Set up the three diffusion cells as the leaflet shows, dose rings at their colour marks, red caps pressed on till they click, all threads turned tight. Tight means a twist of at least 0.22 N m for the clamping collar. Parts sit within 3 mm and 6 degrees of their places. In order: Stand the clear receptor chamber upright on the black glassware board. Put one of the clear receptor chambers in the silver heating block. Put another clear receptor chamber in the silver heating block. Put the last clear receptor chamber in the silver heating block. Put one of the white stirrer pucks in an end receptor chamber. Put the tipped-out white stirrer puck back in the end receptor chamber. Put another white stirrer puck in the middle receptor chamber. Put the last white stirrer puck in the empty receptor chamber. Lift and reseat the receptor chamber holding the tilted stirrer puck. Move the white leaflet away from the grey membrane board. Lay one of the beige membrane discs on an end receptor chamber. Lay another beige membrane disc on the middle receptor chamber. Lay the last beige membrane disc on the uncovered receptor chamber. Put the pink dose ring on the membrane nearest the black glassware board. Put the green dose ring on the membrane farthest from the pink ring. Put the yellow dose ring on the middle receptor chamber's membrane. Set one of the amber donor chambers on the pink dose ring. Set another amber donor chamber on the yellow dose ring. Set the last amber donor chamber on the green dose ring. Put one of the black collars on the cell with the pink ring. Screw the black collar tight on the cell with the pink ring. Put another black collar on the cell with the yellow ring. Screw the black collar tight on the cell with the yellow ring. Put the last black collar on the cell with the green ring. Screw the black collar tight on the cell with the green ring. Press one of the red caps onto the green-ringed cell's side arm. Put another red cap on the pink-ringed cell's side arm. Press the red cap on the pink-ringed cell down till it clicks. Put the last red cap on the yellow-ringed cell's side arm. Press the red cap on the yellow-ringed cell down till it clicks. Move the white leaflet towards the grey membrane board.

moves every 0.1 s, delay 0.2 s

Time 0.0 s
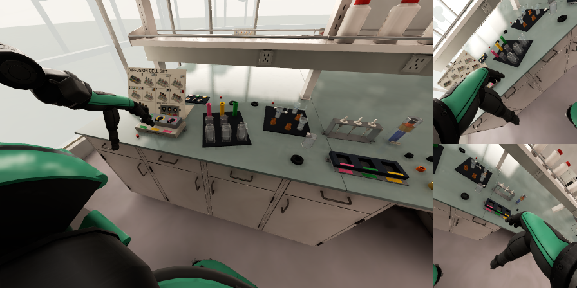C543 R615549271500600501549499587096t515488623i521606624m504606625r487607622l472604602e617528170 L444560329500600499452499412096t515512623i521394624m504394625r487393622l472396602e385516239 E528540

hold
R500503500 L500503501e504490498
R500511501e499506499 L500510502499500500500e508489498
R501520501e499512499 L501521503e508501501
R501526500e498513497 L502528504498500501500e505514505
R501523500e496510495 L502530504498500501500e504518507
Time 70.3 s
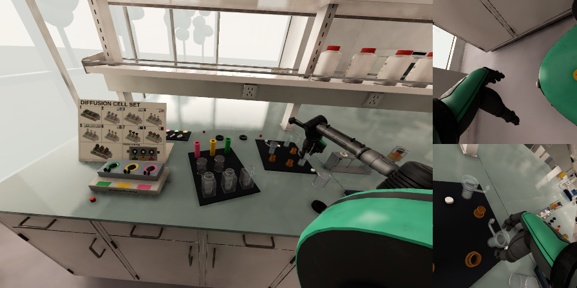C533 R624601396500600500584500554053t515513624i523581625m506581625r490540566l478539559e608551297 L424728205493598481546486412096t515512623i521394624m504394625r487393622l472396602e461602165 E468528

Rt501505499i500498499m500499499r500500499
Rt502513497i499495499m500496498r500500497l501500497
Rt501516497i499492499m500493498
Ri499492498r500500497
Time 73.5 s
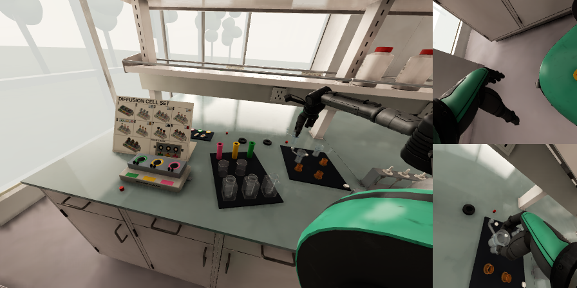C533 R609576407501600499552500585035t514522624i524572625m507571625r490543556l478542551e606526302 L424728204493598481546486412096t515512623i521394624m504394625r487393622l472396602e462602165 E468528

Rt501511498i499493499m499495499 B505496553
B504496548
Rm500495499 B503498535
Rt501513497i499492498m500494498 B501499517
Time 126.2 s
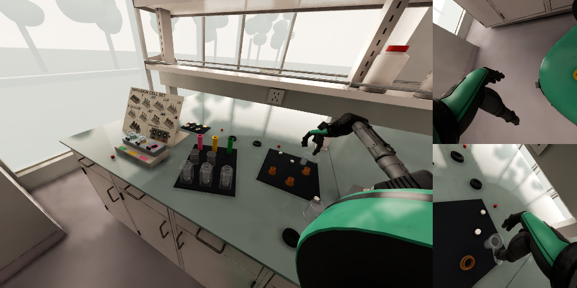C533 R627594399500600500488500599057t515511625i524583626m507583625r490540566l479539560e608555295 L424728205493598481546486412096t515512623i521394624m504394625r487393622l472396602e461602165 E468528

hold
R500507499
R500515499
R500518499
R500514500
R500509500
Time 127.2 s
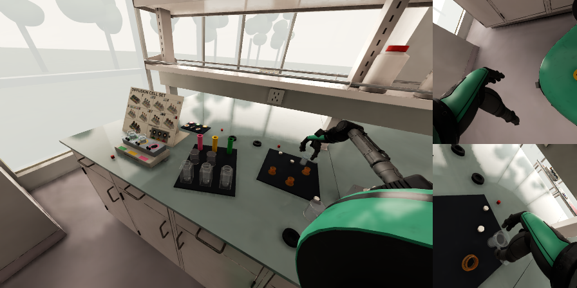C533 R627602398500600500488500599057t515511625i524583626m507583625r490540566l479539560e607558295 L424728205493598481546486412096t515512623i521394624m504394625r487393622l472396602e461602165 E468528

Rt500505500i500495500m500494500
Rt500511500i500489500m500489500
Rt500512500i500488500m500488500
Rt500507500i500496500m500497500
Rt500504499i499498499m499499499r500500499l500500499
Rt501510497i499495498m499496498r500500497l500500497
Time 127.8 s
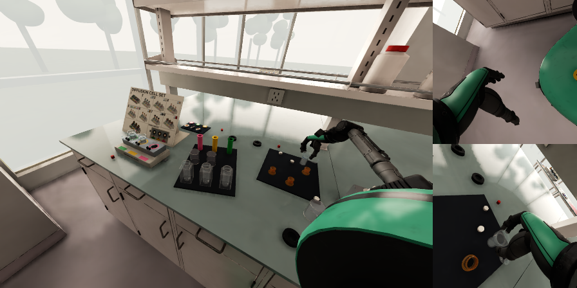C533 R627602398500600500488500599038t515520625i524573626m507572625r490540566l479539560e607558295 L424728205493598481546486412096t515512623i521394624m504394625r487393622l472396602e461602165 E468528

Rt501515496i499491498m500493498l501500497
Rr500500497
R499496499t501515497i499490498m500493498r500500497l501501498
R499491499m500492498l501500498
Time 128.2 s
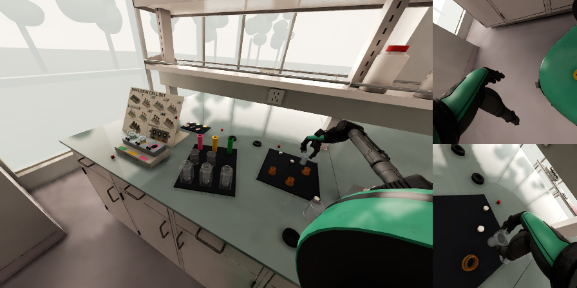C533 R627602398500600500488500599035t515522624i524573625m506571625r490540563l479539557e607558295 L424728205493598481546486412096t515512623i521394624m504394625r487393622l472396602e461602165 E468528

R498484503r500500497l500500498
R495478509500501500500t501516497l500500498
R491477515r500501497l500500498
R488481518500501500500
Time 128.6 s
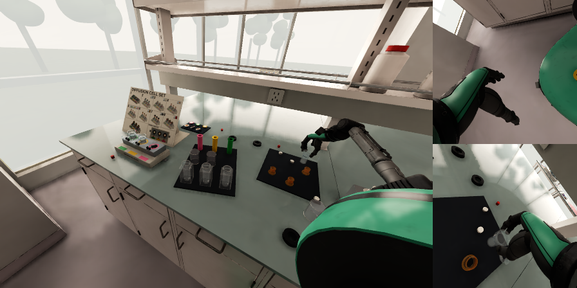C533 R626597399500600500488500599035t515521624i524572625m507571625r490540560l479539554e607555296 L424728205493598481546486412096t515512623i521394624m504394625r487393622l472396602e461602165 E468528

R489484519m499494498r500501498l500501498
R490486519500501500500
R491485518500502500500
R492484512501503500500r499501499l500501499
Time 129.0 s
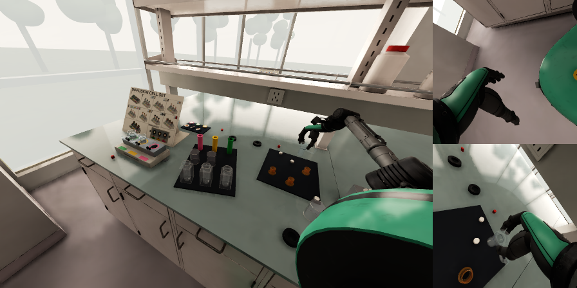C533 R622590406500600500490500599035t515522624i524572625m506571625r490541557l479540552e603550304 L424728205493598481546486412096t515512623i521394624m504394625r487393622l472396602e461602165 E468528

R496484507501503499500
hold
hold
hold
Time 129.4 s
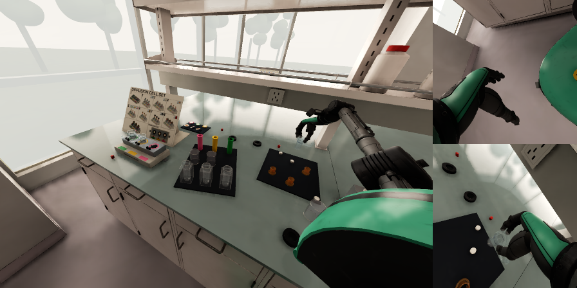C533 R620585410500600500493500600035t515522624i524572625m506571625r490542556l478541551e600548307 L424728205493598481546486412096t515512623i521394624m504394625r487393622l472396602e461602165 E468528

R499499500
hold
hold
hold
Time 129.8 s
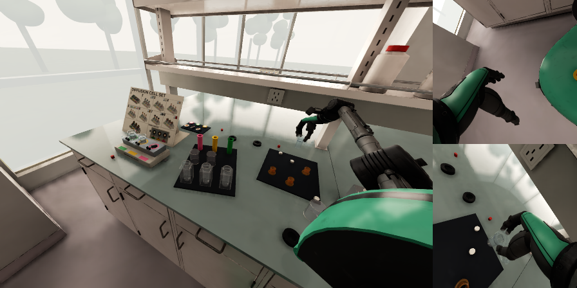C533 R620584410500600500493500600035t515522624i524572625m506571625r490542556l478541551e599548308 L424728205493598481546486412096t515512623i521394624m504394625r487393622l472396602e461602165 E468528

hold
B503505498
B509516494
B516529490
B523541486
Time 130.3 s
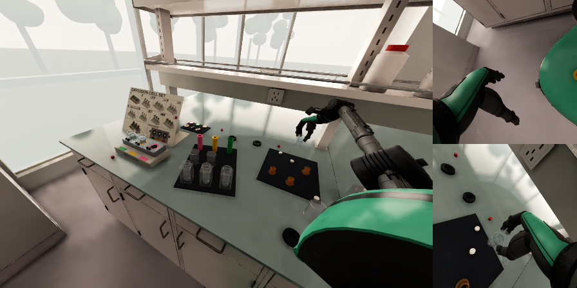C533 R620585410500600500493500600035t515522624i524572625m506571625r490542556l478541551e599548308 L423728205492598481546486412096t515512623i521394624m504394625r487393622l472396602e461602165 E468528

B528548484
B530552482
B529550482
B526545484
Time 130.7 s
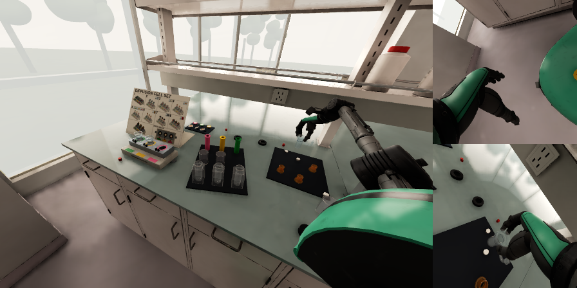C533 R620584411501600500493500600035t515522624i524572625m506571625r490542556l478541551e600548308 L424728205493598481546486412096t515512623i521394624m504394625r487393622l472396602e462602166 E468528

B521536488
B514525491
B507513495
B505511498
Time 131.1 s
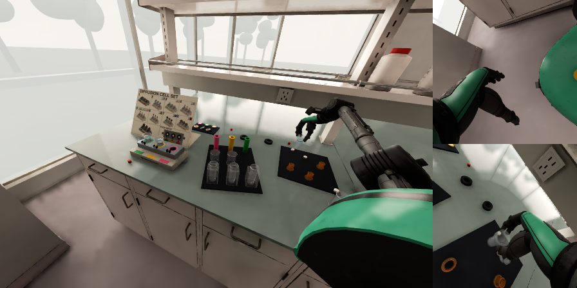C533 R620584411501600500493500600035t515522624i524572625m506571625r490542556l478541551e602548308 L425728205493598481546486412096t515512623i521394624m504394625r487393622l472396602e464602165 E468528

B509520497
B515533493
B520545491
B523552490
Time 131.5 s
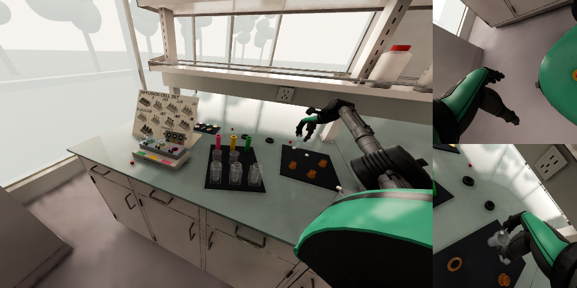C533 R620586410500600500494500600035t515522624i524572625m506571625r490542556l478541551e597548307 L422727204492598480546486412096t515512623i521394624m504394625r487393622l472396602e458602165 E468528

B524555489
B523552489
B520546491
B516535493
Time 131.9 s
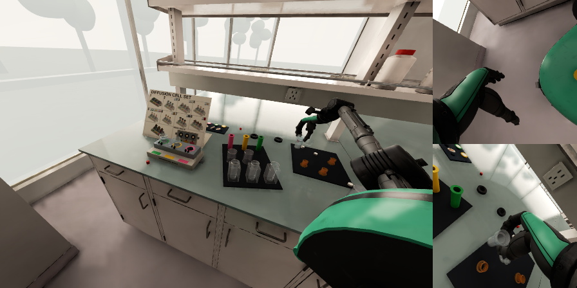C533 R620584411501600500493500600035t515522624i524572625m506571625r490542556l478541551e600548308 L424728205493598481546486412096t515512623i521394624m504394625r487393622l472396602e462602166 E468528

B510522496
B505511498
B504512499
B509524498
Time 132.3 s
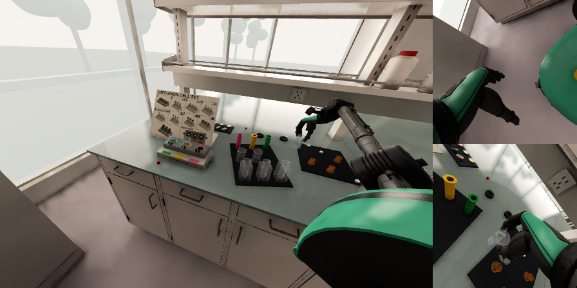C533 R620584411501600500493500600035t515522624i524572625m506571625r490542556l478541551e601548308 L425729205493598481546486412096t515512623i521394624m504394625r487393622l472396602e462602165 E468528

B514538498
B518549498
B521555497
B522556496
